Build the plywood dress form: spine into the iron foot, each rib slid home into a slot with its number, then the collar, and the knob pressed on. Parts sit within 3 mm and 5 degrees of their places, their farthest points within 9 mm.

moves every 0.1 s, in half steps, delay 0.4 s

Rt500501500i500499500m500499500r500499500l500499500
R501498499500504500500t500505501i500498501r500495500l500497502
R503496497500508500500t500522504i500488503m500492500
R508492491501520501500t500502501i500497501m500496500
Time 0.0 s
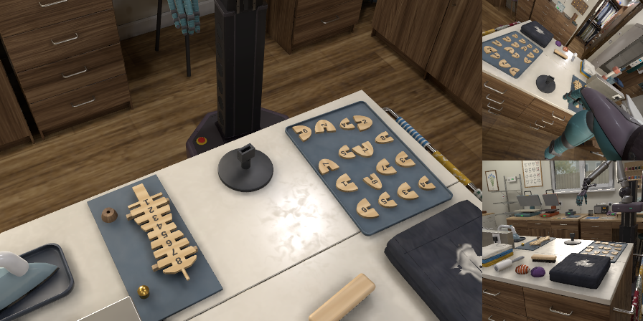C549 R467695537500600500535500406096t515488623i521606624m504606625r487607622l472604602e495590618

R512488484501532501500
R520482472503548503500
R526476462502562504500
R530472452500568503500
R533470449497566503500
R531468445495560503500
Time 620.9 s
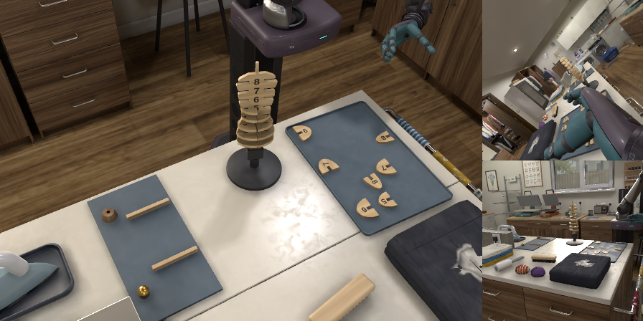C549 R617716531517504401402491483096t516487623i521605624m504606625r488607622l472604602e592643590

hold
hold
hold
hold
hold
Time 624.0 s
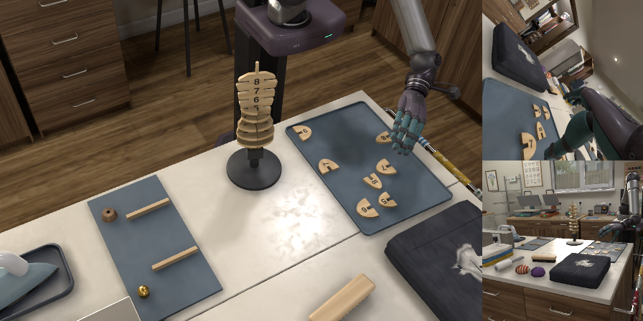C549 R603744470459580456492449414096t516487623i521605624m504606625r488607622l472604602e586647559

R479550425531466552500
R481546437528470544500
R486540455519476533500
R490532472513482522500
R494520486
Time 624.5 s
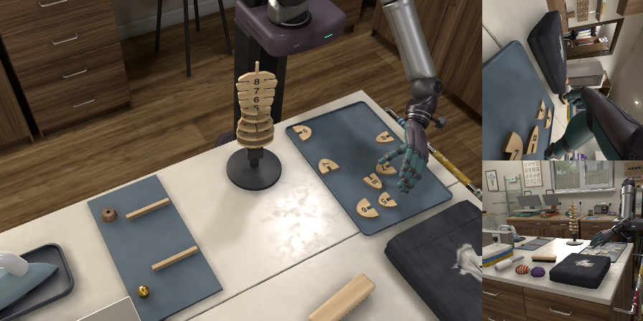C549 R597754452435568465530481407096t516487623i521605624m504606625r488607622l472604602e585657547

R497510495503494505500
hold
hold
hold
hold
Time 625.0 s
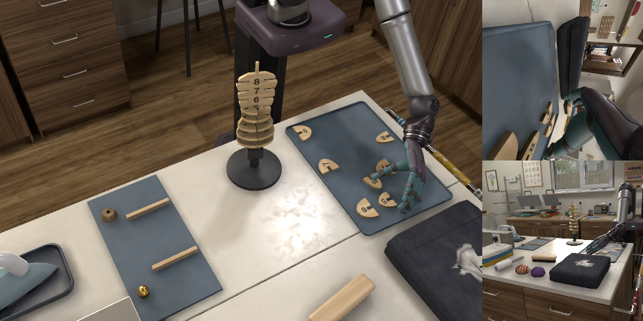C549 R595761444428559463545499411096t516487623i521605624m504606625r488607622l472604602e585664540

Rm500499500
Ri499500500m500485500r500492501l500499501
Ri497500500m500453485r500461496l502479507
Ri495500500m501446465r502438470l506448499
Rm502460454r502449450l507439470
Rm502484466r502477452l504462452
Rr501496475l501491461
Rl500500486
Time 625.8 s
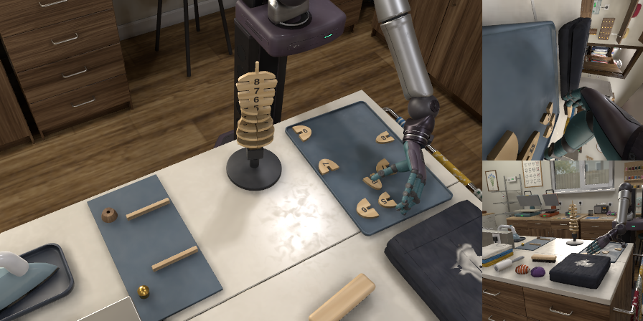C549 R595761444428559463545500411092t516487623i519606624m504584623r488591623l472598606e585665540

Rr500500498l501500495
hold
hold
hold
hold
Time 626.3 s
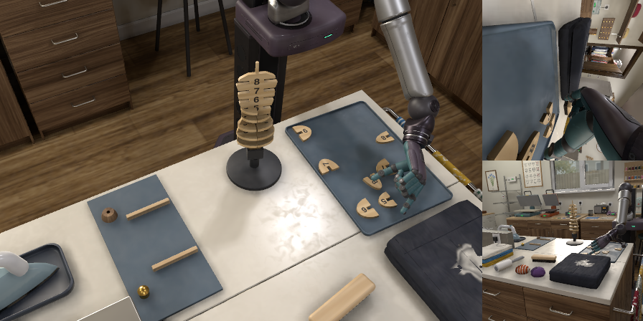C549 R595761444428559463545500411072t516487623i516606624m506544575r490540567l478539562e585665540

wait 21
Rt499516502i499491502
Rt499519502i499489502
Rt500516501i500487501
Rt500512500i500489500
Rt500513500i500490500
Rt500515500i500490500
Rt500512500i500490500
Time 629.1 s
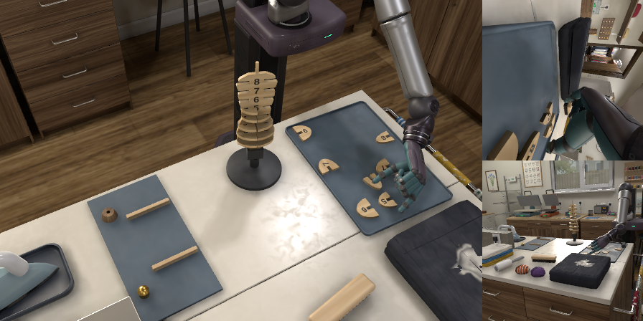C549 R595761444428559463545500411055t515500624i515597626m506544575r490540566l479539560e585665540

Rt500509500i500490500
Rt500508500i500488500
Rt500508500i500486500
Rt500503500i500493500
Rt500501499i500496499
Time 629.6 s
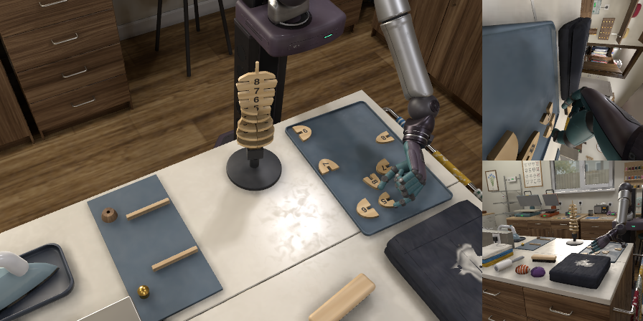C549 R595761444428559463545500411028t515519625i515582626m506544575r490540566l479539560e585665540

Rt501512497i502487496m500500498r500500498l500501498
Rt500502499i500495499m500500499r500500499l500500499
Rt501510497i502488497m500500498r500500498l500500498
Rt499496502i499505502m500500501r500500501l500500501
Rt500503499i500498499m499500500r500501500l501500500
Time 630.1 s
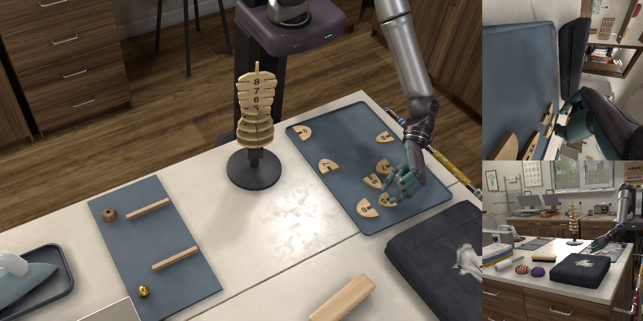C549 R595761444428559463545500411010t515529625i515565626m506544575r490540566l479539560e585665540

Rt500494502i499507502m500500501r500500501l500500501
Rt500496501r500500501
hold
hold
R499506501l501500500
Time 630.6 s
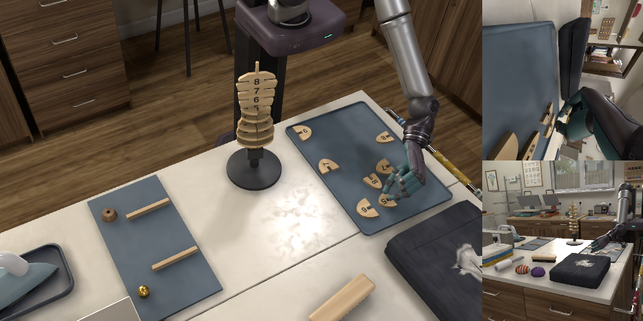C549 R595761444428559463545500411000t515535623i516558624m506544574r490540565l479539559e585665540

R499514501
R499522501
R499526501
R505524497
R514516494
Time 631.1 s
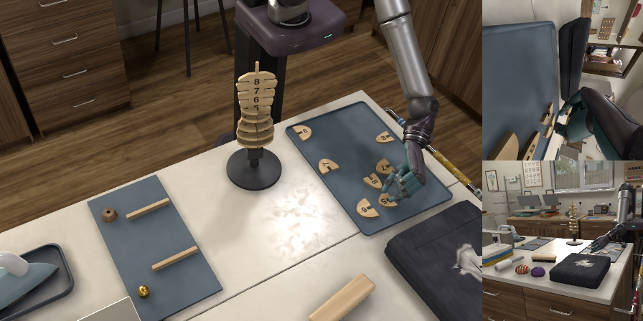C549 R595761444428559463545500411006t515532624i516562625m507544574r490540566l478539560e585665540

R521508489
R525502487
R521492489
R516480491t502500500e504502501
R508472494i500501500e500492506
